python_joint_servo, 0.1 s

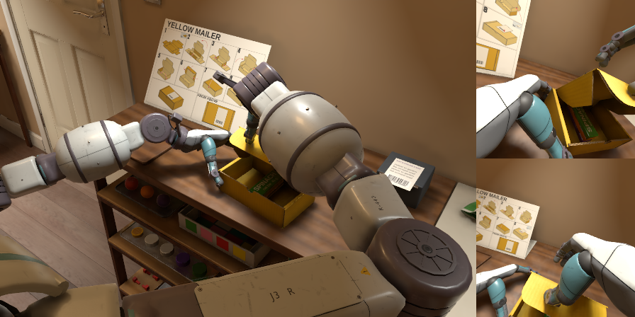R joints 106 37 -79 100 47 -64 77, 846 -13 1035, 13 31 -94, 99 -5 12, 70, tips 22 13 153, 30 103 155, 6 103 155. L joints 64 32 -38 85 78 -43 36, 845 56 876, -7 -84 -54, -100 6 5, 119, tips 21 20 147, 30 -135 151, 6 -132 153. Torso joints 447. Base. Camera 56 -507 1624, 66 47 -59, 59 -81 1
right.servo_j([1.846, 0.640, -1.372, 1.754, 0.825, -1.119, 1.339])
right.gripper.move(0.070)
right.move_thumb(0.022, 0.013, 0.153)
right.move_index(0.030, 0.103, 0.155)
right.move_middle(0.006, 0.103, 0.155)
left.servo_j([1.117, 0.561, -0.660, 1.484, 1.353, -0.755, 0.621])
left.gripper.move(0.119)
left.move_thumb(0.021, 0.020, 0.147)
left.move_index(0.030, -0.135, 0.151)
left.move_middle(0.006, -0.132, 0.153)
torso.move(0.447)
base.move(0.000, 0.000, 0.000)

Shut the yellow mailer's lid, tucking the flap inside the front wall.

right.servo_j([1.827, 0.651, -1.368, 1.773, 0.846, -1.127, 1.348])
right.gripper.move(0.064)
right.move_thumb(0.022, 0.019, 0.153)
right.move_index(0.030, 0.100, 0.155)
right.move_middle(0.006, 0.101, 0.155)
left.servo_j([1.119, 0.562, -0.661, 1.484, 1.353, -0.760, 0.625])
left.move_thumb(0.022, 0.015, 0.148)
left.move_index(0.029, -0.124, 0.155)
left.move_middle(0.006, -0.129, 0.153)
